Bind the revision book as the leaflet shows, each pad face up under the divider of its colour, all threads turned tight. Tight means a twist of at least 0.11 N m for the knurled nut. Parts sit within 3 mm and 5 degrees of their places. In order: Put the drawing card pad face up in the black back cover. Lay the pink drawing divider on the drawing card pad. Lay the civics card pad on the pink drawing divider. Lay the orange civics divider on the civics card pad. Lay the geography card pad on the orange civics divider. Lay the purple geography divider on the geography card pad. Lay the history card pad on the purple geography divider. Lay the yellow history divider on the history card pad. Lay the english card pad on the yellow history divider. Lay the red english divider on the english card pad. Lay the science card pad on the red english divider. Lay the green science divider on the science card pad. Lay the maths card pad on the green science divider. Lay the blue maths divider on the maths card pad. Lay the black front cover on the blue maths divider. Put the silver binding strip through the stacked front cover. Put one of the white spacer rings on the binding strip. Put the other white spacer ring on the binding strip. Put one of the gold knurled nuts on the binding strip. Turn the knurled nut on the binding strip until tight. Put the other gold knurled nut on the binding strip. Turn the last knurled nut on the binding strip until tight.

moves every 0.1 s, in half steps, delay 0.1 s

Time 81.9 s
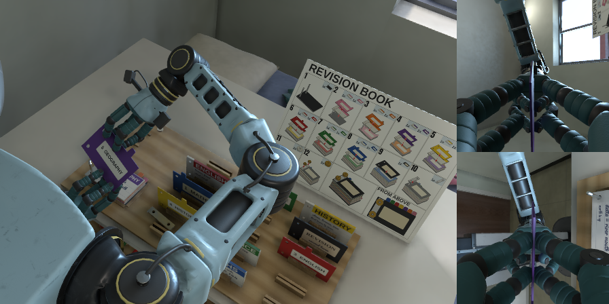C550 R456673397433563460535574558000t519495630i519506630m481505631r481494630e528637351 L454687381567437539536573558015t518515631i519484631m481484631r481516631e366679397

Lt500494500i500506500m500506500r500495500
Lt500494500i500506500m500506500r500495500
Lt500495500r500495500
Li500506500m500506500r500495500
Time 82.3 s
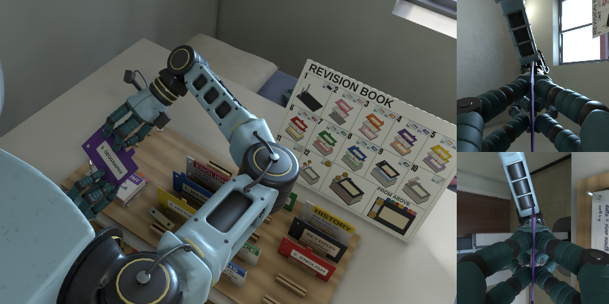C550 R456673397433563460535574558000t519495630i519506630m481505631r481494630e528637351 L454687381567437539536573558001t518507631i519490631m481490631r481510631e366679397

Lt500494497i500509496m500508496r500493497
Lt500485491i500522487m500521487r500480488
Lt500477485i500533477m500532477r500469478
Lt500477485i500534475m500533476r500468476
hold
Rt500515492i500474483m500474483r500526483
Rt500505497i500490495m500490495r500510495
Rt500499500i500501500m500501500r500499500 Lr500470477
Rt500497500i500503500m500503500r500497500
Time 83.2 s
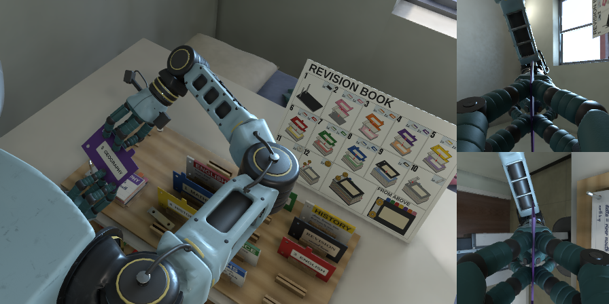C550 R456673397433563460535574558000t519494630i519507630m481506631r481493631e528637351 L454687381567437539535573558000t518504630i519493631m481494631r481505630e366679397

Rt500496500i500505500m500505500r500495500
Rt500491500i500509500m500510500r500491500
Rt500492501r500493500
Ri500505500m500506500
R503496500m500502500
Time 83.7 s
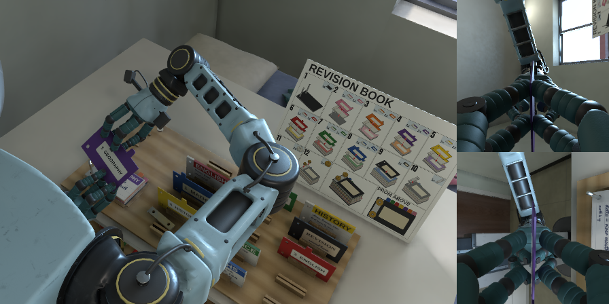C550 R456673397433563460535574558013t519486630i519515631m481515631r481485631e528637351 L454687380567437539535573558000t518504630i519493631m481494631r481505630e365679397

R517484505
R538474512501500499500 L500500500499500501500
R571476510507498493500 L500502503493496504500
R600486502511498486500 L500506506486492506500
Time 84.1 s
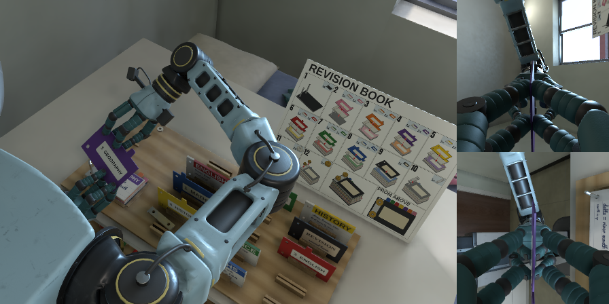C550 R458671398433563461535574558017t519484631i519517631m481517631r481484631e528636351 L454687381567437539535574558000t518504630i519493631m481494631r481505630e365679397

R619500489514496480500e544476462 L500512511475486509500
R627512480516496477500e550474456 L499516516466484512500
R629520474515494476500 L498518517462480514500
R629522474516494474500 L498518520461480515500
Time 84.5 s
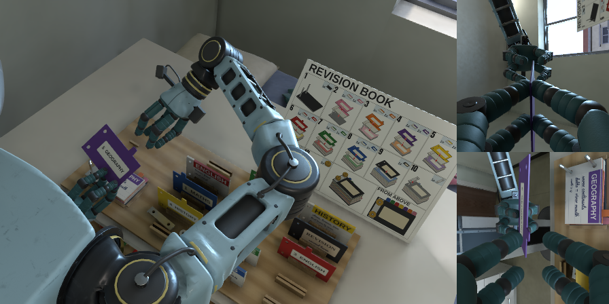C550 R477670398440572465541565564017t519484631i519517631m481517631r481484631e535632345 L454689383567446551528582550000t518504630i519493631m481494631r481505630e364680395

R629522474516494474500 L498518520461480515500
R627522474516494474500 L499518521461480515500
R627524474516494474500e535486445 L498518520461480515500e500506489
R628524473518494473500 L498518520459478514500
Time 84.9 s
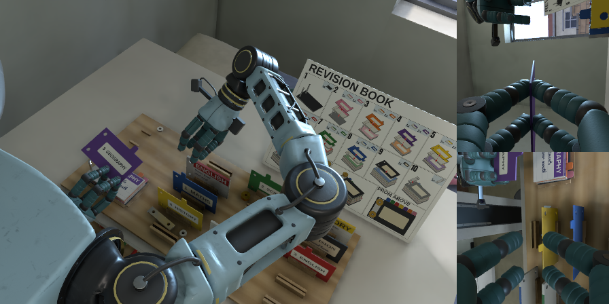C550 R500674394452583471548552571017t519484631i519517631m481517631r481484631e543630335 L453693387564467569515594531000t518504630i519493631m481494631r481505630e362682392

R628524473518496473500 L498518523459478514500
R628522473516496474500 L499522521462480514500i500534474m500533476r500470478
R627522474516496474500 L499532516471486511500
R627524474515494473500 L499538510479490508500
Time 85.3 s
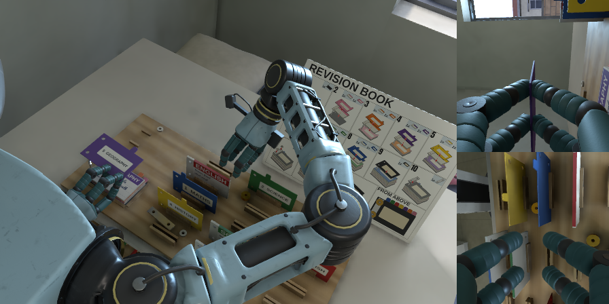C550 R523679390466592479553537577017t519484631i519517631m481517631r481484631e549629325 L453697392556490582504600509000t518504630i519493631m481494631r481505630e362684390

R627524474516494471500e517494453 L499530504
R627524474518494473500e516492452
R627524474518496473500
R625524476518496473500
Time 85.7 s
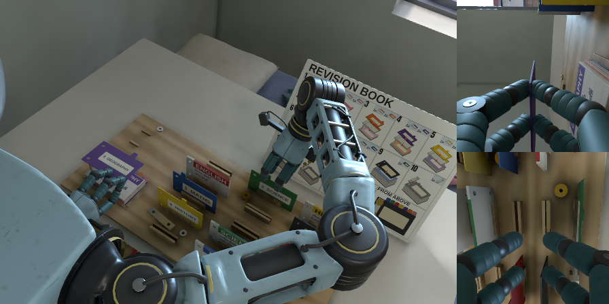C550 R545683386480597487555521581017t519484631i519517631m481517631r481484631e552628316 L453702393553500585500600500000t518504630i519493631m481494631r481505630e363685388

R622532476516496474500
R613542477515494476500
R583548482512496481500
R549548489
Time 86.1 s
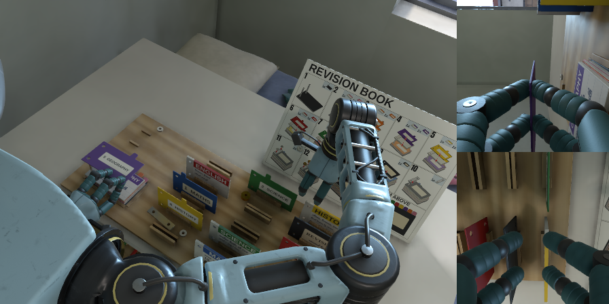C550 R567689382494600497554506584017t519484631i519517631m481517631r481484631e554629309 L453702393553500585500600500000t518504630i519493631m481494631r481505630e363685388

R522532494504500493500
R506516497
hold
hold
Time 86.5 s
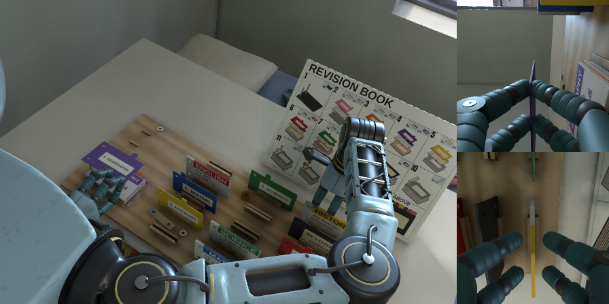C550 R574695381499600500554500584017t519484631i519517631m481517631r481484631e554631307 L453702393553500585500600500000t518504630i519493631m481494631r481505630e363685388

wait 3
R497498500 L496500499
hold
hold
Lr500471479
hold
hold
R496510499 L497510500497500503500
R496522499 L497518500494500503500
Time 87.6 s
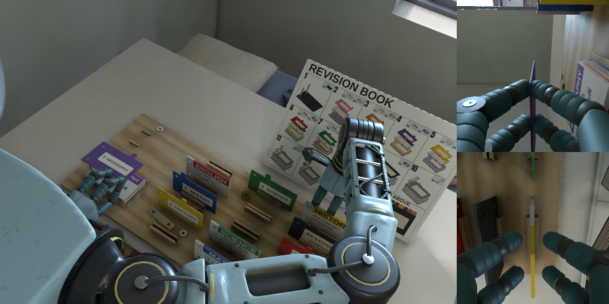C550 R574695381500600500554500584017t519484631i519517631m481517631r481484631e554631307 L453702393553500585500600500000t518504630i519493631m481494631r481505630e363685388

R496536499 L499526501492500506500
R497544500 L500528500489500506500
R497540500500498500500 L500528500489500506500
R497532500 L497524500490500504500
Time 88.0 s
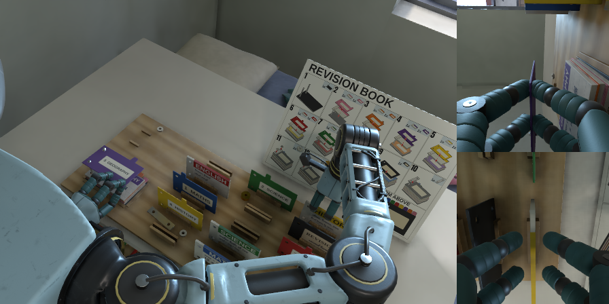C550 R574701381500600500554500584017t519484631i519517631m481517631r481484631e554633307 L453706393553505585497600496000t518504630i519493631m481494631r481505630e362685388

R499518499 L497516500
Le503496506
R497500497 L499502499499500501500
hold
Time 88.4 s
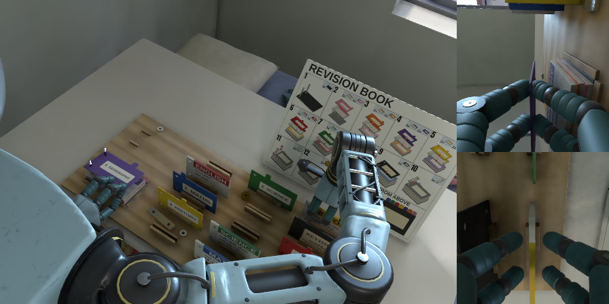C550 R574706381500600500553500585017t519484631i519517631m481517631r481484631e554635308 L453710393552510585495600492000t518504630i519493631m481494631r481505630e362686387

hold
Rt500505500i500496500m500495500r500504500 L497494497t500484491i500528482m500526483r500477486
L499490499t500494497i500510495m500510495r500492496
Rt500505500m500495500r500504500 L500486497t500501500i500499500m500499500r500501500
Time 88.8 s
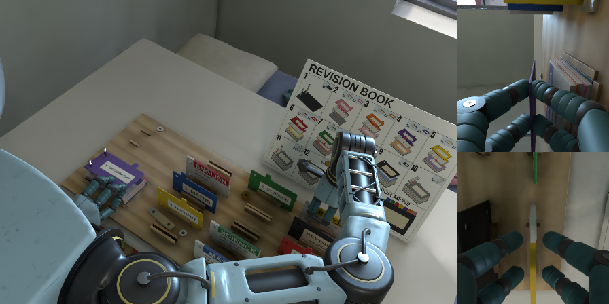C550 R573705381500600500553500585016t519484631i519516630m481516631r481484631e554635308 L453710393552510585495599491000t518504630i519493631m481493631r481505630e363685388

Rt500505500i500496500m500495500r500505500 L506488494t500503500i500497500m500497500r500503500
Rt500505500m500495500 L522492482t500505500i500495500m500495500r500504500
Rt500505500i500496501m500495500r500505500 L540496469t500511500i500491500m500490500r500510500
Ri500496501m500497500r500505500 L554496458i500493500m500493500r500510500
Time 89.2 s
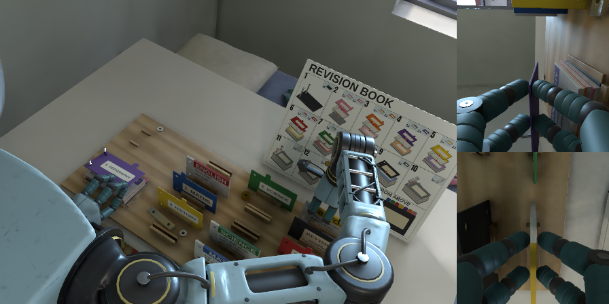C550 R573705381500600500553500585004t519491631i519512631m481510631r481489631e554635308 L455708392552510585495599491002t518508631i519489631m481490631r481509630e364686387

R499494499t500500499i500496500m500500499r500505500 L553496451501502499500t500506500i500496500r500507500e559528473
R497474500t500509495i500488494m500485493r500512494 L523490447506504497500e536518479
R497448500t500518490i500475485m500472484r500525485 L490486446513506495500e508508488
R497410500t500525485i500467476m500463474r500533475 L471480461522512491500r500499500
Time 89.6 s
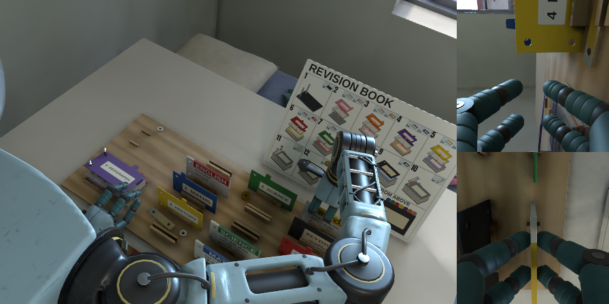C550 R574704381500600500553500585001t519492631i519509631m481510631r481492632e554634308 L463707384553509585495600493017t518517631i519483631m481484631r481518631e373691383

R490386499t500523486m500465475e501460496 L468478478529514487500e486494506
R466380504496502504500 L473478491535518484500e481484526
R439394509490502510500 L476478496536518485500
R407422514486504517500 L477478498539518485500
